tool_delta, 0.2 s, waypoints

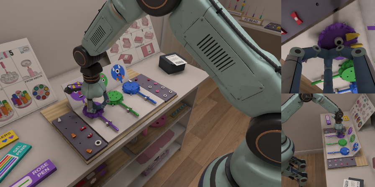R -161 549 578, 0 100 0, 22 0 98, 0, tips 0 -5 131, 5 3 131, -6 4 131. Base. Camera 606, 3 62 78, 100 -4 0

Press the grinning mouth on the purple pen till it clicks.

R500500513500499500518t500517486i478487477m522487477 B500500500
